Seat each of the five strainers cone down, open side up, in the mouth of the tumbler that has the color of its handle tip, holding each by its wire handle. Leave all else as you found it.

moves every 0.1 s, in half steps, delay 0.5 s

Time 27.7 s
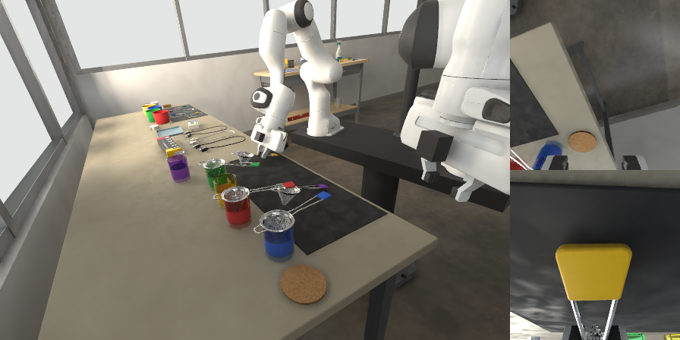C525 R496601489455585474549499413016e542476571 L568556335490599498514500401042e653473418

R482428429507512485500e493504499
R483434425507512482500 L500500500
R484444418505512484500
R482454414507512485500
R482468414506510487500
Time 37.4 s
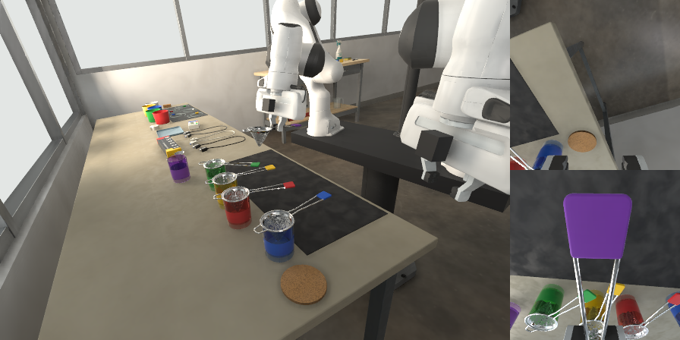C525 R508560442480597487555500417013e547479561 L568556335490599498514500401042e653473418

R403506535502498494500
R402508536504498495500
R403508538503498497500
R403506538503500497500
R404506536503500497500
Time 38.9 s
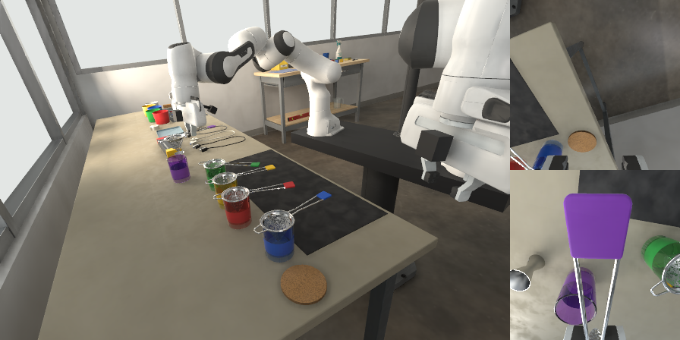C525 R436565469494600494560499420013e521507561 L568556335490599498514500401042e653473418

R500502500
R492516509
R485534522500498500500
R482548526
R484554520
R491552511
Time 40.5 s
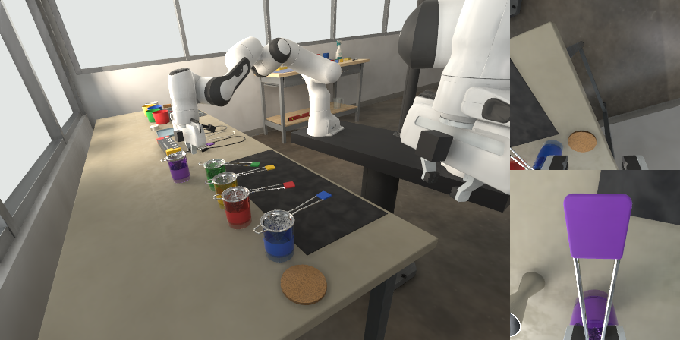C525 R432584475494600495561499421013e517514563 L568556335490599498514500401042e653473418

hold
hold
hold
R502478501e498490509
R505454504
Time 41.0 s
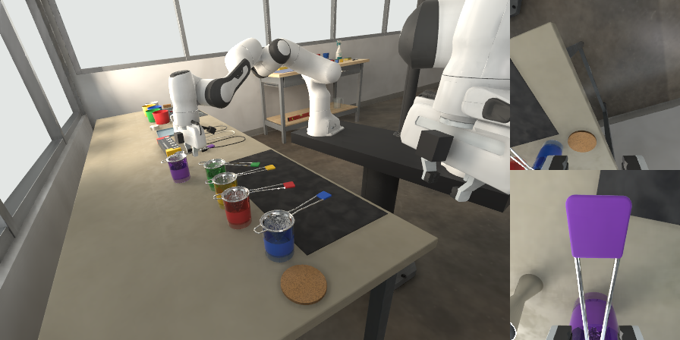C525 R432586474495600495561499421042e517515562 L568556335490599498514500401042e653473418

R513432513
R526428518
R538432533
R550440540
R552450544
R547456540
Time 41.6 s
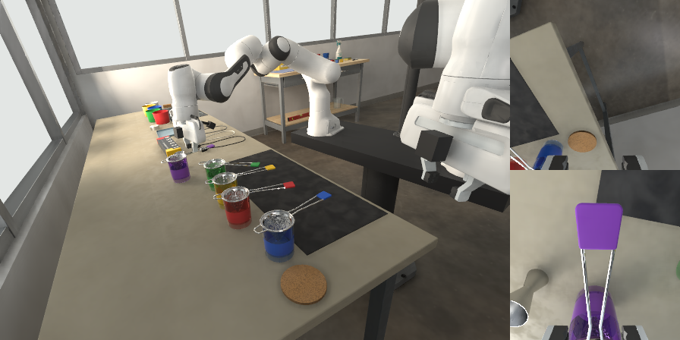C525 R432579475494600495561499421042e517512564 L568556335490599498514500401042e653473418

R538466533
R530474524
R517488514
hold
hold
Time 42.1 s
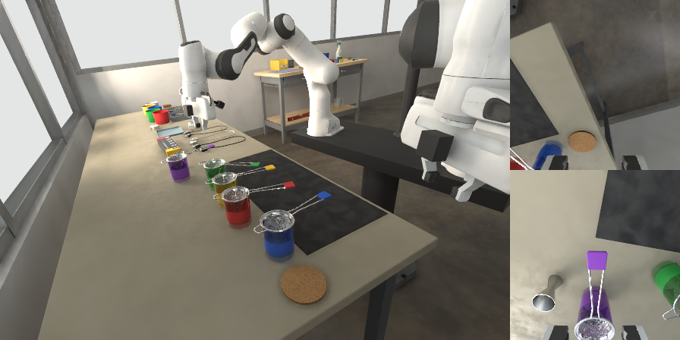C525 R444563485494600495561500421042e523490575 L568556334490599498514500401042e653473418

hold
hold
hold
hold
R500500497
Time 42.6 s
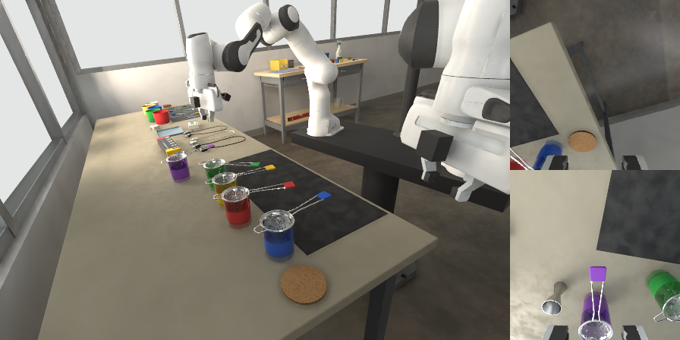C525 R449558489494600495561499421042e529482581 L568556335490599498514500401042e653473418

hold
hold
hold
hold
hold
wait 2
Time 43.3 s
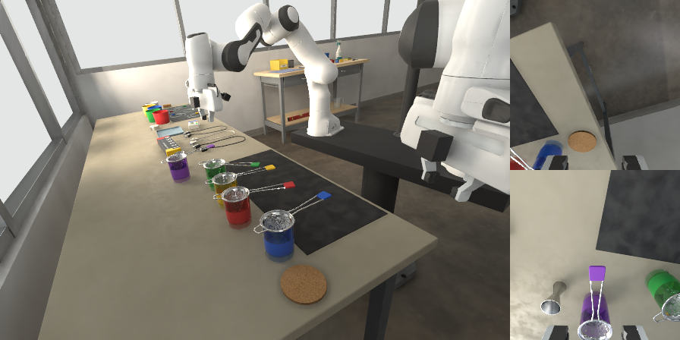C525 R449558489495600495561499421042e529482580 L568556335490599498514500401042e653473418

hold
hold
hold
hold
hold
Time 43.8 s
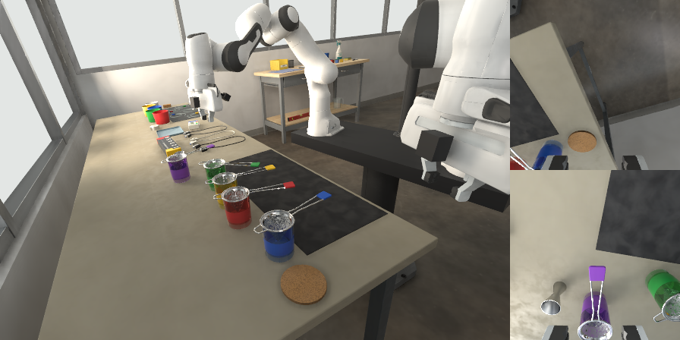C525 R449558489495600495561499421042e529482580 L568556335490599498514500401042e653473418

hold
hold
hold
hold
hold
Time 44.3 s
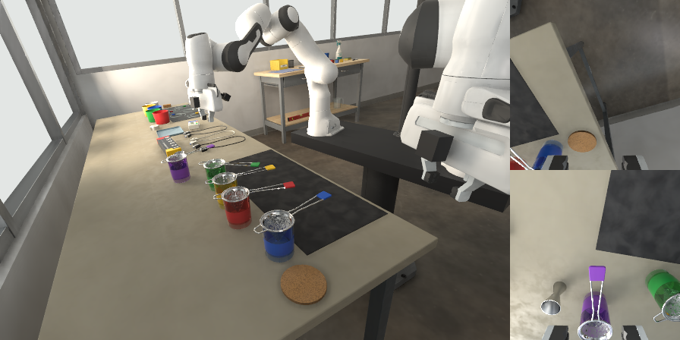C525 R449558489495600495561499421042e529482580 L568556335490599498514500401042e653473418

done
